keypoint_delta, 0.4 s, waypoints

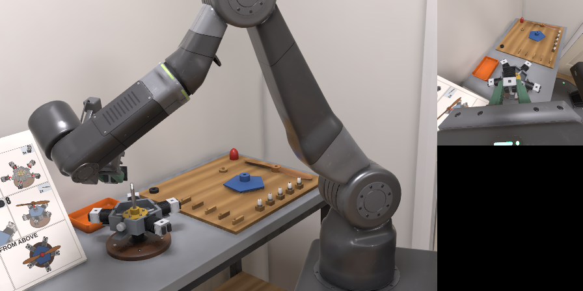R -239 413 1029, 17 67 72, 97 0 -24, 25. Base. Camera 1424, -2 33 94, 100 6 0

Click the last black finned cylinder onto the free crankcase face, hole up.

R458589453569462512519462516 B500500500
